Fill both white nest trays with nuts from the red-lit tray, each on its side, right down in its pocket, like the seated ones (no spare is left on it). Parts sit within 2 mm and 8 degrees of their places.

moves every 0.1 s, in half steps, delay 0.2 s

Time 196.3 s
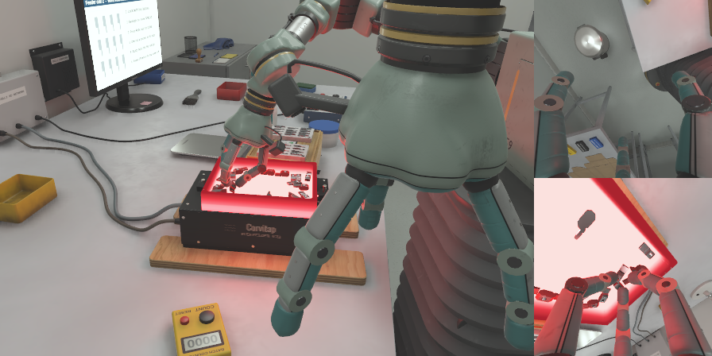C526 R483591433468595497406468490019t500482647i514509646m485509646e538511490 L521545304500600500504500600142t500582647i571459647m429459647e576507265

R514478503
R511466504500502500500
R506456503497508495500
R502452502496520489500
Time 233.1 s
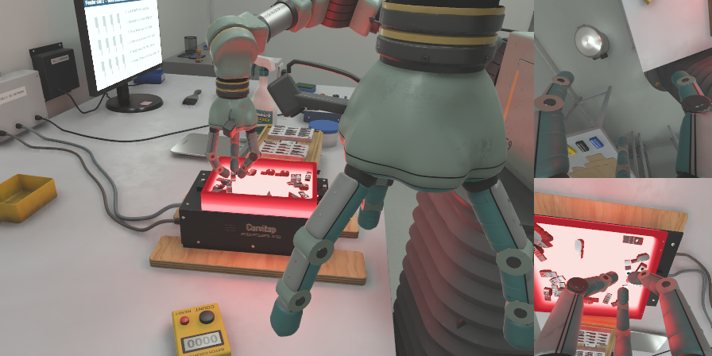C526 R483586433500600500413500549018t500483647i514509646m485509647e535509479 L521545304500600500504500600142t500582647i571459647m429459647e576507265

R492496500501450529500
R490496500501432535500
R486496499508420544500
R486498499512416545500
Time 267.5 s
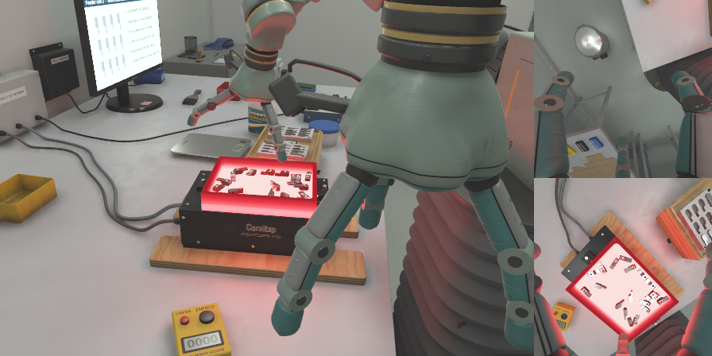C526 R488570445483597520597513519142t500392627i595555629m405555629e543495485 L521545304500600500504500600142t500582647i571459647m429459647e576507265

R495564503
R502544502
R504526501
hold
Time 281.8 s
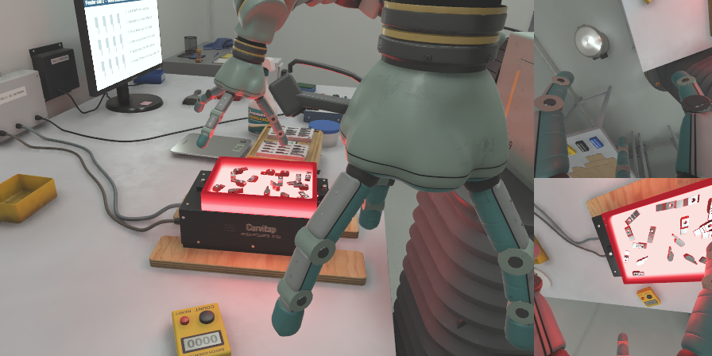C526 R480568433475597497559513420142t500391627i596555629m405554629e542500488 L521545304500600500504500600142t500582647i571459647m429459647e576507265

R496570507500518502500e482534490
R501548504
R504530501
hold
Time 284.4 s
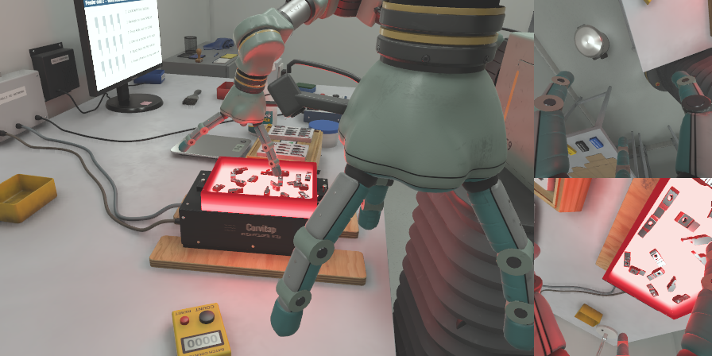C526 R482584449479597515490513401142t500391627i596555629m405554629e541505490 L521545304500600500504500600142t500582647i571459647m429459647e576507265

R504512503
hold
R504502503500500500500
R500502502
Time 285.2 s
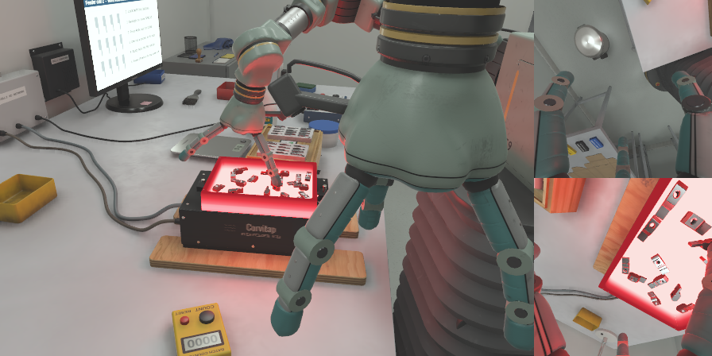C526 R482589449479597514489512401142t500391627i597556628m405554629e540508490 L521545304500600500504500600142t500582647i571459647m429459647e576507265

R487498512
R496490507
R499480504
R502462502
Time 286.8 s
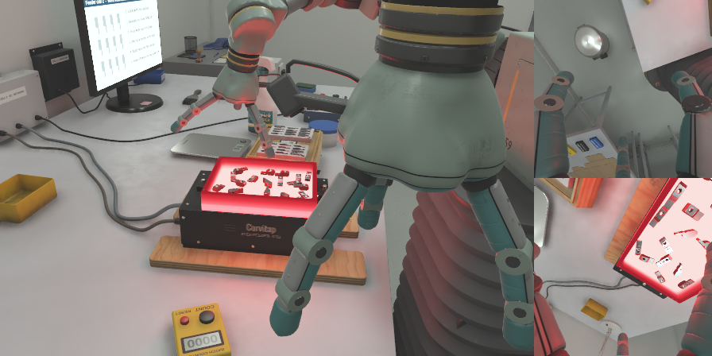C526 R478576452479597515489513401142t500391627i596555629m405554629e542501489 L521545304500600500504500600142t500582647i571459647m429459647e576507265

hold
hold
hold
R508494489500486498500
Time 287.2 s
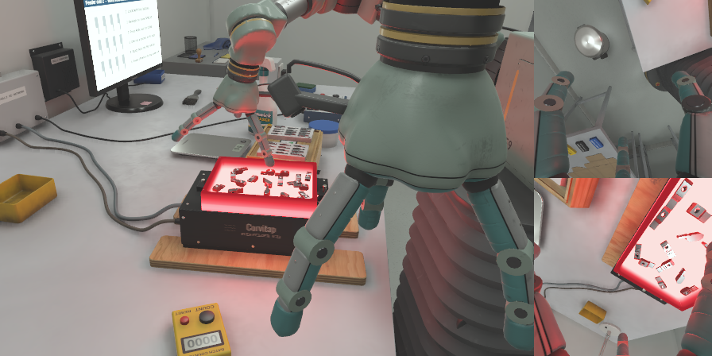C526 R479579452479597515489513401142t500391627i596555629m405554629e541503490 L521545304500600500504500600142t500582647i571459647m429459647e576507265

R517490475498468498500
R527490454499444496500
R534492439497424495500
R541498426499408496500
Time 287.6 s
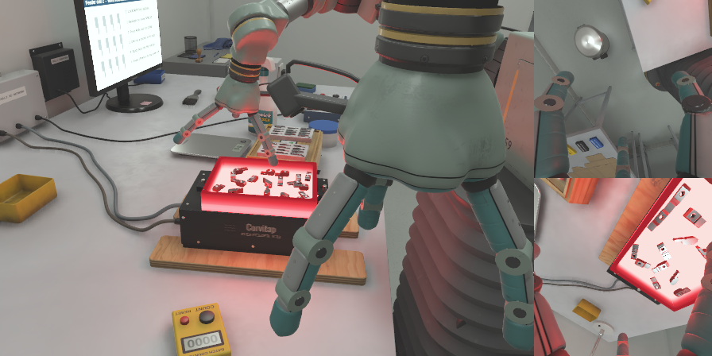C526 R480579449479597513499513401142t500391627i596555629m405554629e541503490 L521545304500600500504500600142t500582647i571459647m429459647e576507265

R542504421498400500500
R542508423498404502500
R538510432497414504500
R531510445497432504500
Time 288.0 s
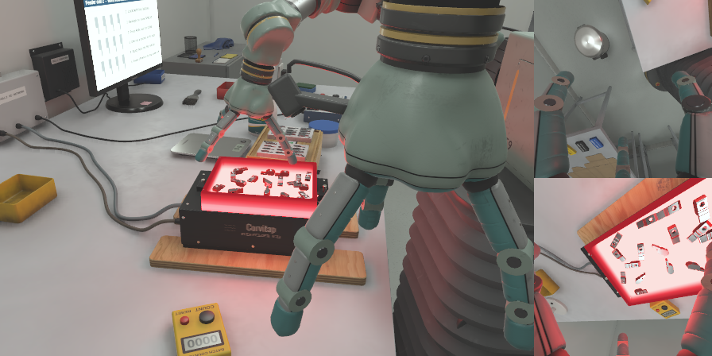C526 R486579437477597501548512413142t500391627i596555629m405554629e542503490 L521545304500600500504500600142t500582647i571459647m429459647e576507265

R524512460499448504500
R517512475499466504500
R511510486499480504500
hold
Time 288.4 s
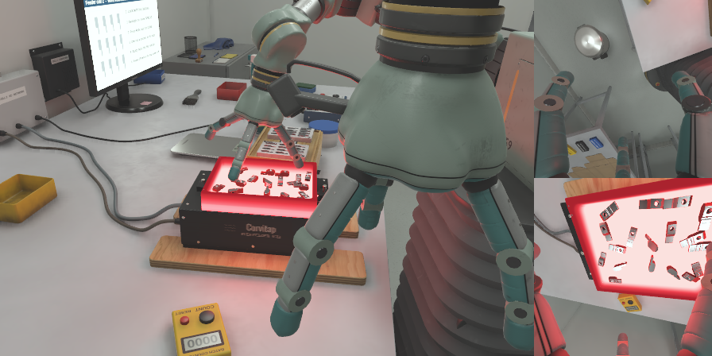C526 R490581428477597491577513437142t500391627i596555629m405554629e541505490 L521545304500600500504500600142t500582647i571459647m429459647e576507265

hold
hold
hold
R502514500
R502530500
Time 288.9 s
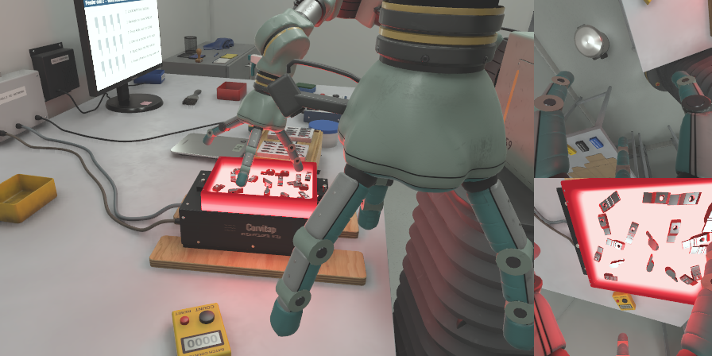C526 R491582426476596489580513442142t500391627i596555629m405554629e541506490 L521545304500600500504500600142t500582647i571459647m429459647e576507265

R502536500
R502530502
R502518502
R504512503e495508495
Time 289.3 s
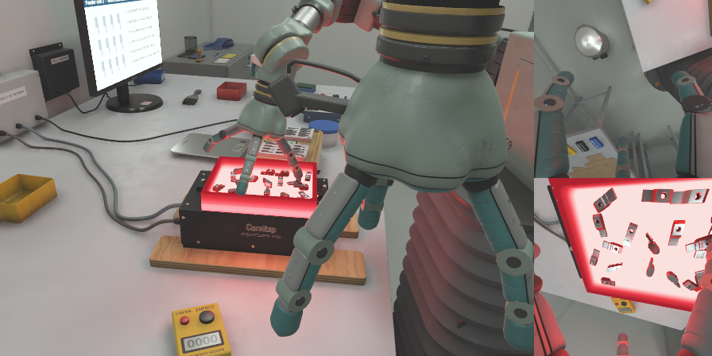C526 R491587426476597489580513442142t500391627i596555629m405554629e540508490 L521545304500600500504500600142t500582647i571459647m429459647e576507265

Re497502495
R502502500
R500502500
R496502499i499499500
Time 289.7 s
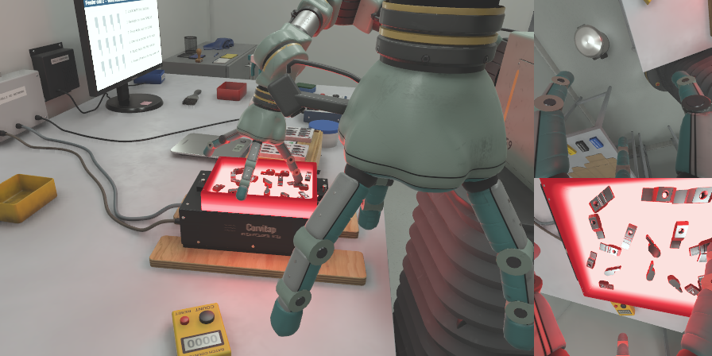C526 R491589426476597490580513442142t500391627i596556628m405554629e539509490 L521545304500600500504500600142t500582647i571459647m429459647e576507265

R489500496
R479500492i498499501
R472500488i498500501
R468500486
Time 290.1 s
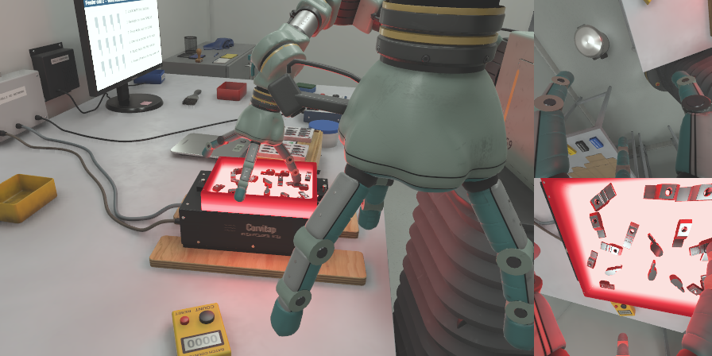C526 R490589425477597490580513442142t500391627i595555629m405554629e539509489 L521545304500600500504500600142t500582647i571459647m429459647e576507265

R468500486
R470500488498500502500i500500499
R479500492i501500499
R489498496
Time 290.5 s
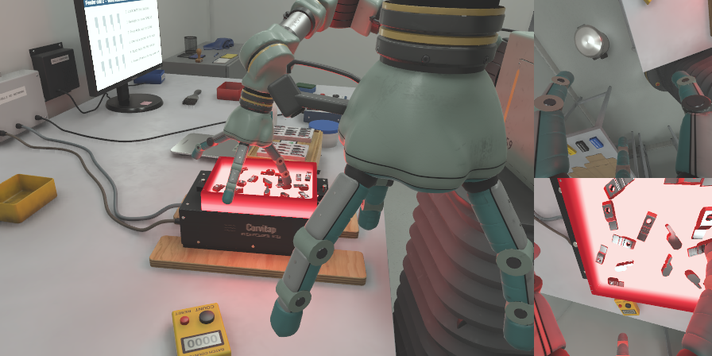C526 R485589423477597490580513442142t500391627i594555629m405554629e537510485 L521545304500600500504500600142t500582647i571459647m429459647e576507265

R496490499
R500480502i502501498
R501462504
R505442507502498502500
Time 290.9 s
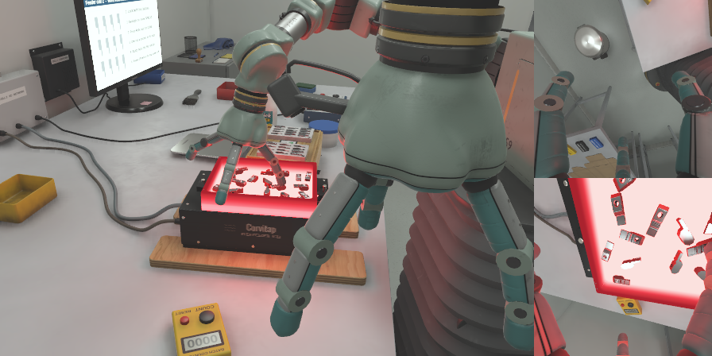C526 R482588422478597489580512442142t500391627i594555629m405554629e535511483 L521545304500600500504500600142t500582647i571459647m429459647e576507265

R508418520506496499500i501501499
R513402537511494496500
R522398565520490492500
R531408592527486489500
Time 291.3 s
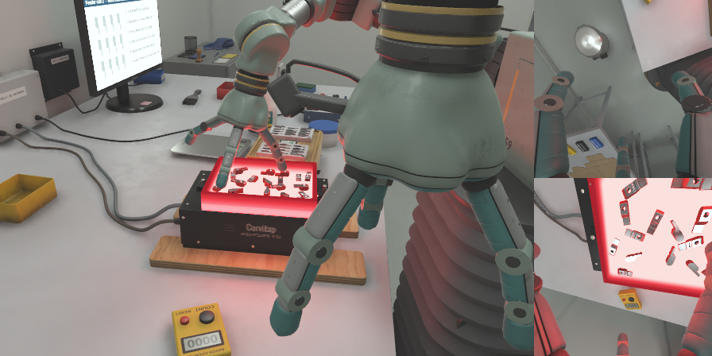C526 R483579424477597491581514443142t500391627i595555629m405554629e537506484 L521545304500600500504500600142t500582647i571459647m429459647e576507265

R538434616534482484500
R544464629536480481500
R545502633539480479500
R542534627536480481500
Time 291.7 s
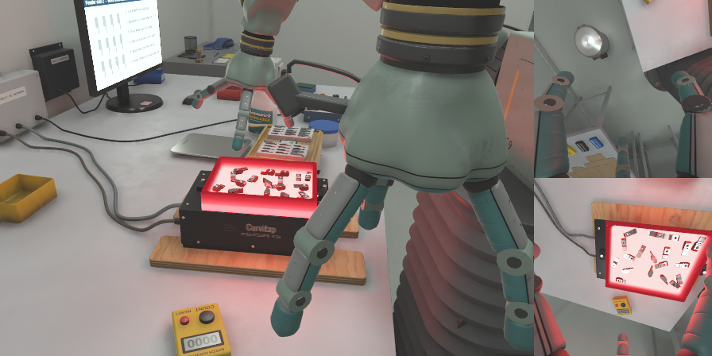C526 R488566439484599504586516452142t500391627i595555629m405554629e544495487 L521545304500600500504500600142t500582647i571459647m429459647e576507265

R535562603530484483500
R526574576523488486500e489540522
R517572548e483546515
R511562529507496495500
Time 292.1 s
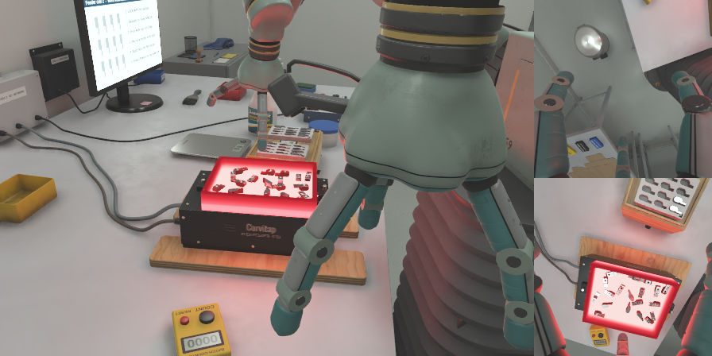C526 R494571458493598521592514464142t500391627i595555629m405554629e548493492 L521545304500600500505500600142t500582647i571459647m429459647e576507265

R506542513
R505526507
R504512503
hold
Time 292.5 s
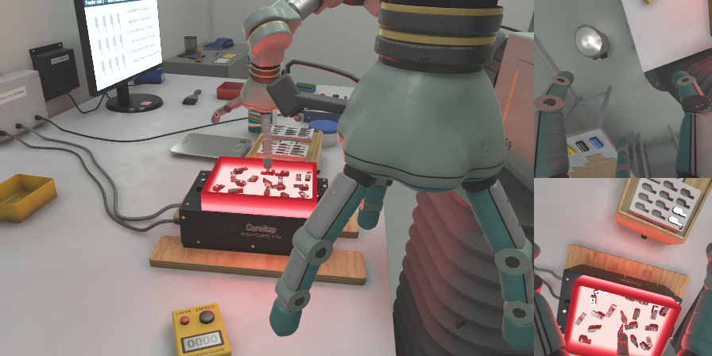C526 R496581463495597525594513467142t500391627i595555629m405554629e546499495 L521545304500600500504500600142t500582647i571459647m429459647e576507265

hold
hold
hold
R504514503
R506528503
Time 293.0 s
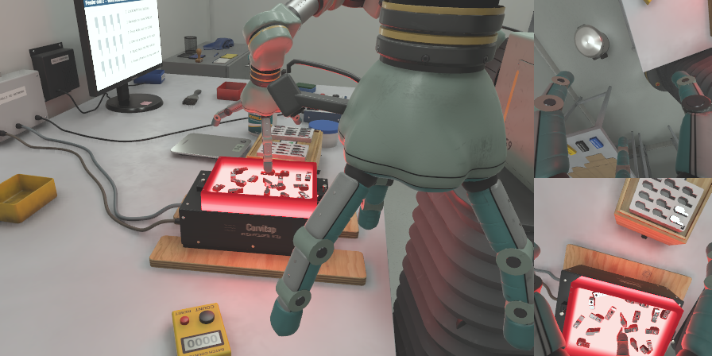C526 R496582463495597525594513467142t500391627i595555629m405554629e546500495 L521545304500600500504500600142t500582647i571459647m429459647e576507265

R506536503
R504530503
R504520503500500500500
R504512501
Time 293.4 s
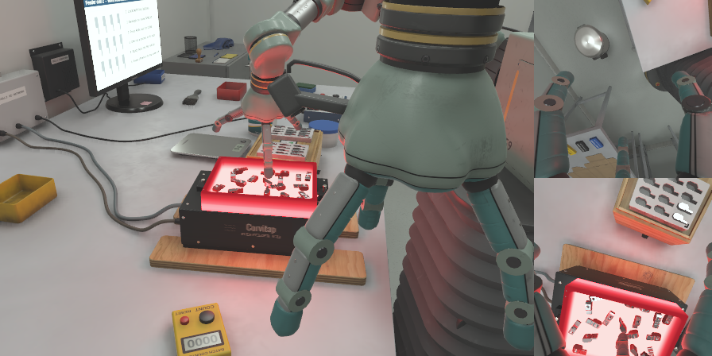C526 R496587463495597525594513467142t500391627i595555629m405554629e545502495 L521545304500600500504500600142t500582647i571459647m429459647e576507265

hold
Rm499501499
R501502504
R500502508
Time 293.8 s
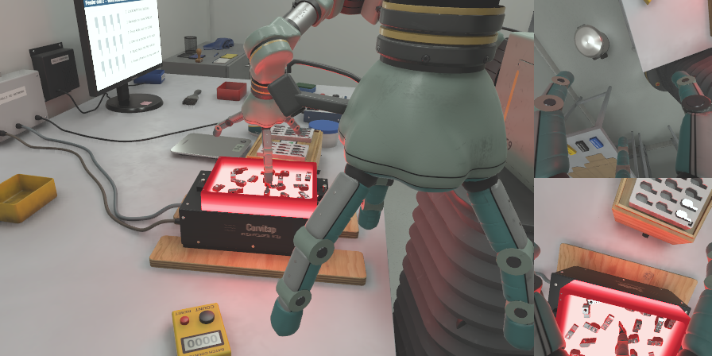C526 R496589463495597525594513467142t500391627i595555629m405554629e544504496 L521545304500600500505500600142t500582647i571459647m429459647e576507265

R499502516
R498500522
R498500520m502500501
R499498514
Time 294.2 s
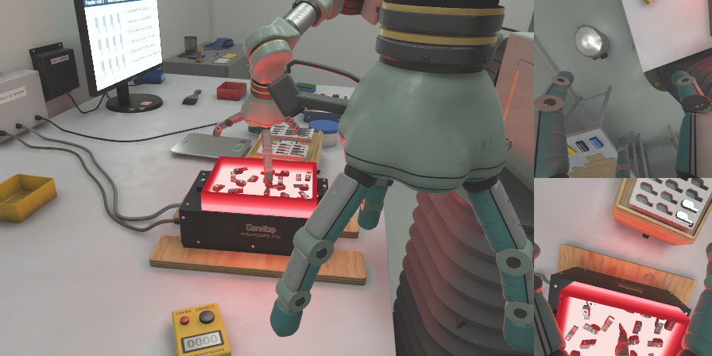C526 R496589464496597524594513467142t500391627i595555629m403556627e545504496 L521545304500600500504500600142t500582647i571459647m429459647e576507265

R500490508m502499502
R503480505
R504462503
R502444500
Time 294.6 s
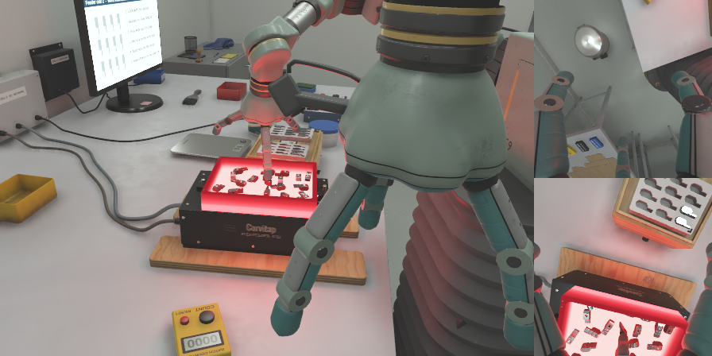C526 R496588466496597524594513467142t500391627i595555629m405556628e545504497 L521545304500600500504500600142t500582647i571459647m429459647e576507265

R502416500m500500499
R502398500m499500499
R504400501
R504422501
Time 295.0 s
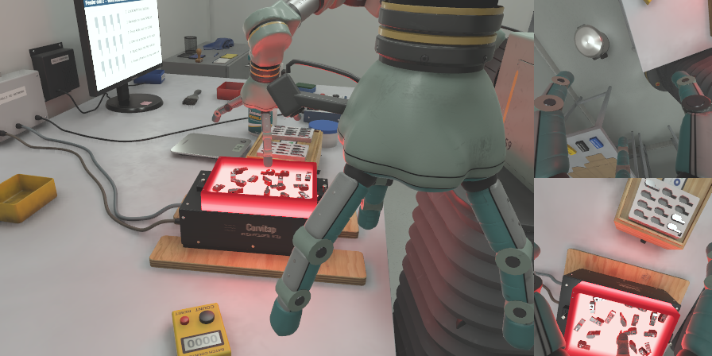C526 R496579466495597525594513467142t500391627i595555629m406555629e547500497 L521545304500600500505500600142t500582647i571459647m429459647e576507265

R504480501
R502534502
R502562502
R502562502
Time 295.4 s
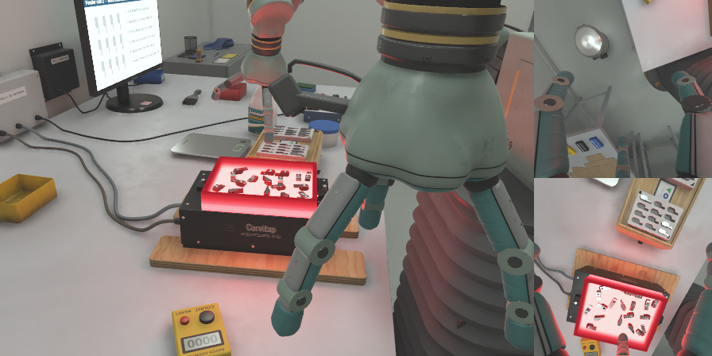C526 R496569466495597525594513467142t500391627i595555629m405555629e551493496 L521545304500600500504500600142t500582647i571459647m429459647e576507265

R502544502
R504526503
hold
hold
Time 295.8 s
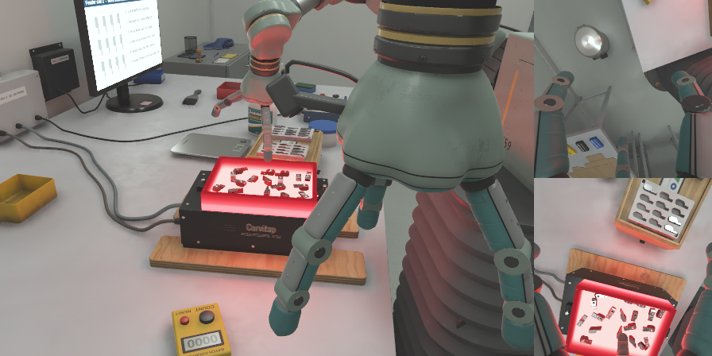C526 R496579466496597525594513467142t500391627i595555629m405555629e548498497 L521545304500600500505500600142t500582647i571459647m429459647e576507265

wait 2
Rt500501501i499499501m501500501
R502498500t500507507i493496506m506496506
Rt500517514i485491513m515491513
Rt500524517i479488516m521488516
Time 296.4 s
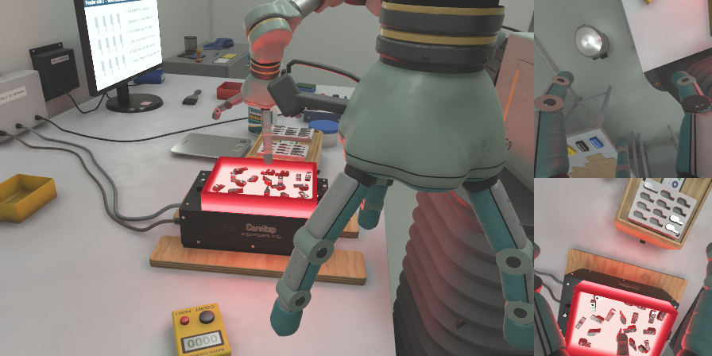C526 R496580466495597525594513467142t500391627i595555629m405555629e548499497 L521545304500600500504500600142t500582647i571459647m429459647e576507265

Rt500520513i481489513m519489513
hold
hold
hold
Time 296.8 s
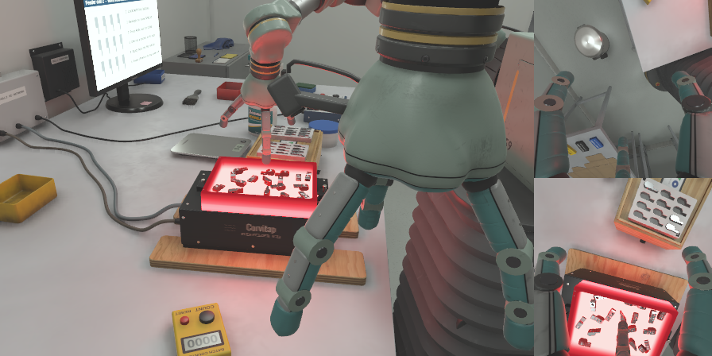C526 R496580466495597525594513467142t500413644i577545644m423544644e548499497 L521545304500600500504500600142t500582647i571459647m429459647e576507265

hold
R504494503t500508500i493495500m508496500
R504488503t500512500i490494500m511494500
R502482500i490494500
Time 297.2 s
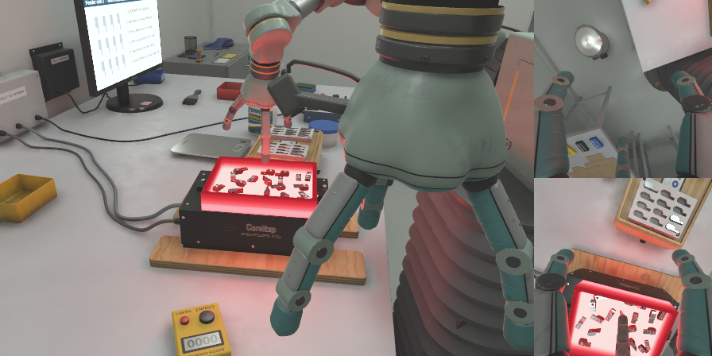C526 R496580466495597525594513467142t500418647i571541647m429541647e548499497 L521545304500600500504500600142t500582647i571459647m429459647e576507265

R502476500t500508499i491495499m509495499
R502472498500498500500t500506500i491495500m509495500
R503470496t500505500i490494500m510494500
R503470494498496498500t500506500i490494500m510494500
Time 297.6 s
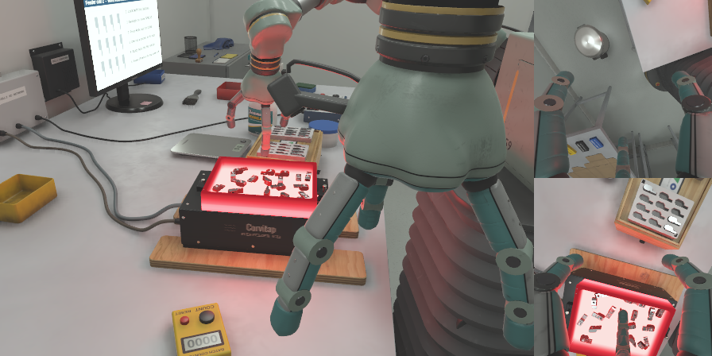C526 R496577466495597525594513467118t500432647i558533647m442533647e548498497 L521545304500600500504500600142t500582647i571459647m429459647e576507265

R504470493496496497500t500507500i490494500m510494500
R506470491496494497500t500508500i490494500m510494500
R506472489496494497500t500508500i490494500m510494500
R507474485496492497500t500508500i490494500m510494500
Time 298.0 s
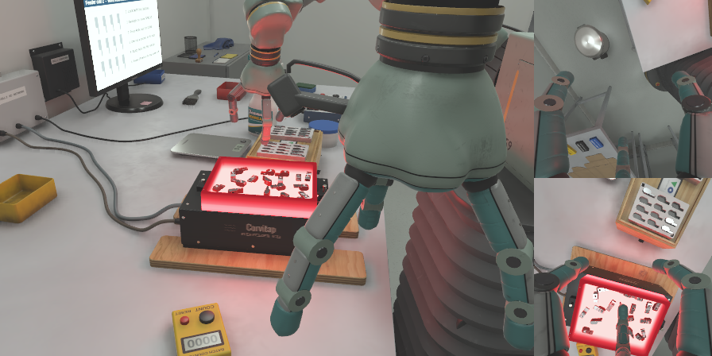C526 R496572465496597524594512469095t500440647i546526647m454527647e549496496 L521545304500600500504500600142t500582647i571459647m429459647e576507265

R505474483494492497500t500509500i490494500m510494500
R506476481494490497500t500509500i489494500m511494500
R506478481494490497500t500511500i489494500m511494500
R506482479494488497500t500512500i489494500m511494500
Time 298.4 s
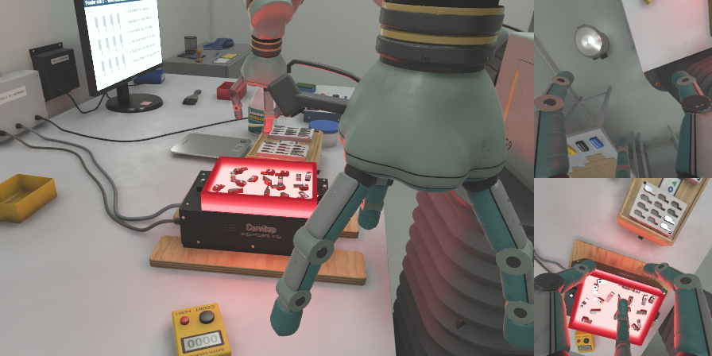C526 R496568462496598522596510473070t500450647i534520647m465520647e550494495 L521545304500600500504500600142t500582647i571459647m429459647e576507265

R507486477493488496500t500512500i489494500m511494500
R507488475493486496500t500512500i489494500m511494500
R509490475493486496500t500513500i495497500m505497500
R509494473493486496500t500513500i495497500m505497500
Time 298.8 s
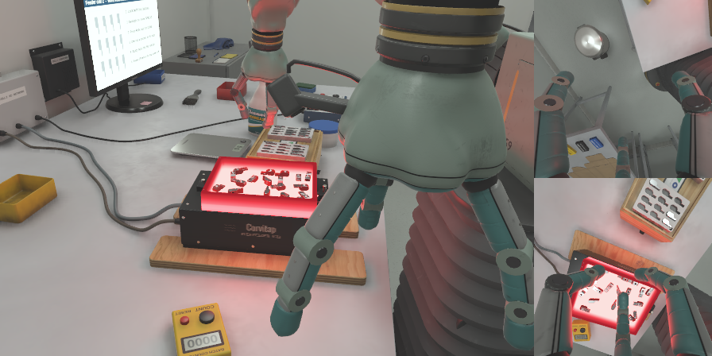C526 R497566458497598518598507479042t500464647i522513647m478513647e550492494 L521545304500600500504500600142t500582647i571459647m429459647e576507265

R509498473493486496500t500513500m503498500
R507500473493486496500t500502499i494496498m506496498
R507502473493486496500t500503500i498499500m502499500
R507504475492488498500t500503499i496498498m504498498
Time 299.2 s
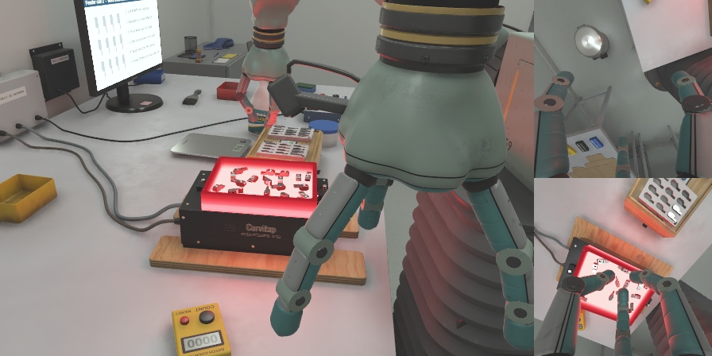C526 R498565454498599514599504487022t500480647i516509647m484509647e550493494 L521545304500600500504500600142t500582647i571459647m429459647e576507265

R507508475492488498500t500509497i493496496m508496496
R507510477492488498500t500501500i499500500m501500500
R509512477493488496500t500500501i503502502m497502502
R508514479493488496500
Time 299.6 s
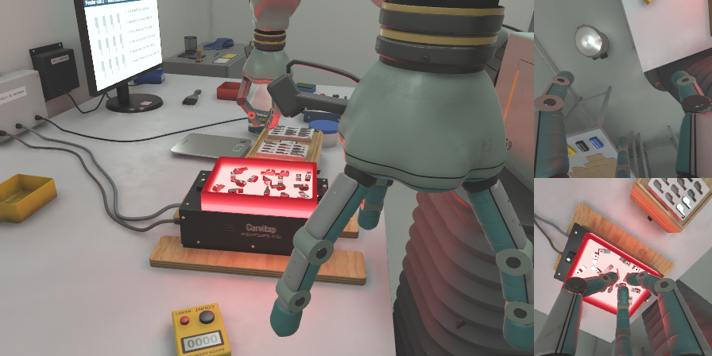C526 R499566449498599510600503494010t500485645i510506644m490506644e548494493 L521545304500600500504500600142t500582647i571459647m429459647e576507265

R508516479492488498500
R506518481494490499500
R505520483494490499500i501500500m499500500
R505522485494490499500
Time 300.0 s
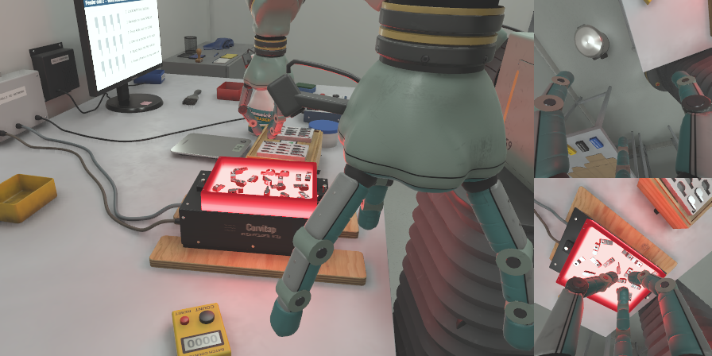C526 R499569445499600506600501500017t500483647i514508647m486509647e547496493 L521545304500600500504500600142t500582647i571459647m429459647e576507265

R505522485494492499500
R507524487496492499500
R506524489496494499500e489514494
R506524491496494499500
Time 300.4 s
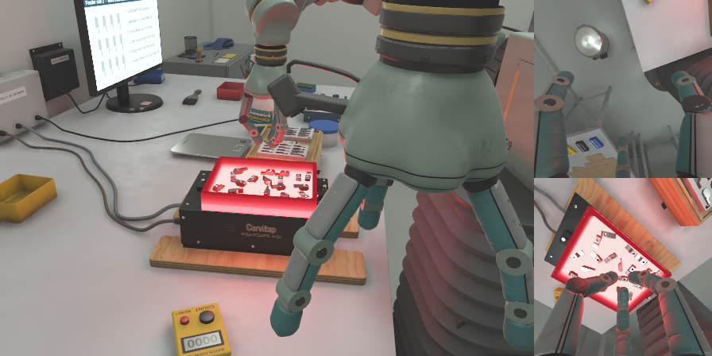C526 R500573442500600503600500506018t500483647i515508647m485509647e545499493 L521545304500600500504500600142t500582647i571459647m429459647e576507265

R504526491
R504526493498496500500
R503528494498496502500
R503526496
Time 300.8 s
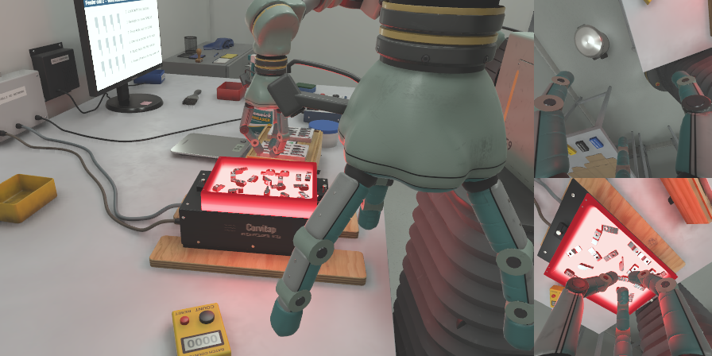C526 R500577440500600501600500509018t500483647i515508647m485509647e544501493 L521545304500600500504500600142t500582647i571459647m429459647e576507265

R504526499498498500500
R504524499498498500500
R504522501
R502518500
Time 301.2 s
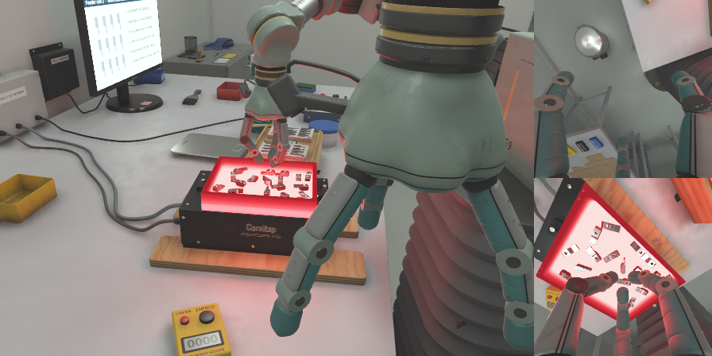C526 R501582439500600500599500510018t500483647i515508647m485509647e543504493 L521545304500600500504500600142t500582647i571459647m429459647e576507265

R502512502
R502508502
hold
hold
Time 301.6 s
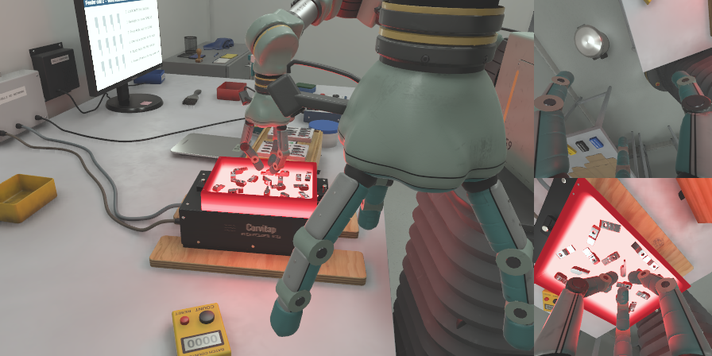C526 R501585439500600500599500511018t500483647i515508647m485509647e542506493 L521545304500600500504500600142t500582647i571459647m429459647e576507265

hold
hold
R504510501
R504522501
R504528503
